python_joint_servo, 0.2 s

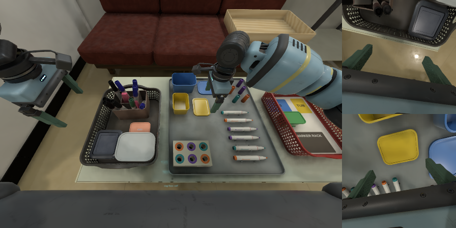R joints 123 35 -78 96 78 -96 -30, 611 -169 78, -2 -1 -100, 100 1 -2, 110. L joints 119 62 -57 124 92 -109 -31, 501 302 185, 0 0 -100, -100 -1 0, 110. Torso joints 25. Base. Head 0 60. Camera 310 0 466, 50 0 -87, 0 -100 0
right.servo_j([2.138, 0.605, -1.356, 1.684, 1.370, -1.674, -0.530])
right.gripper.move(0.110)
left.servo_j([2.073, 1.089, -0.988, 2.158, 1.600, -1.896, -0.533])
left.gripper.move(0.110)
torso.move(0.025)
base.move(0.000, 0.000, 0.000)
head.move(0.001, 1.047)

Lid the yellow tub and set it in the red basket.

right.servo_j([2.133, 0.548, -1.385, 1.640, 1.350, -1.642, -0.513])
head.move(-0.001, 1.047)
